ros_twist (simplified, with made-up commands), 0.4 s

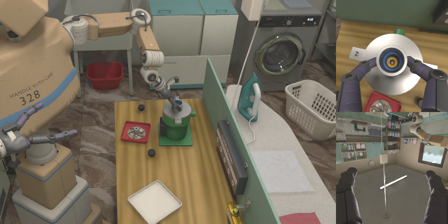R 364 -211 619, 23 97 -7, -97 24 4, 126, tips 0 -74 146, 0 74 147. L 389 507 202, 41 41 -81, 71 -71 0, 46, tips 0 31 145, 0 -31 146. Base. Camera 926 -703 1226, -34 70 -63, 88 47 5

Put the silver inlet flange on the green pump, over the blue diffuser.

right_twist: {linear: {x: 0.000, y: 0.000, z: 0.000}, angular: {x: 0.00, y: 0.00, z: 0.00}}
right_gripper: {position: 0.126}
right_thumb: {thumb_x: 0.000, thumb_y: 0.000, thumb_z: 0.000}
right_index: {index_x: 0.000, index_y: 0.000, index_z: 0.000}
left_twist: {linear: {x: -0.001, y: -0.001, z: 0.001}, angular: {x: 0.00, y: 0.00, z: 0.00}}
left_gripper: {position: 0.061}
left_thumb: {thumb_x: 0.000, thumb_y: 0.092, thumb_z: 0.025}
left_index: {index_x: 0.000, index_y: -0.127, index_z: 0.043}
cmd_vel: {linear: {x: 0.000, y: 0.000}, angular: {z: 0.000}}
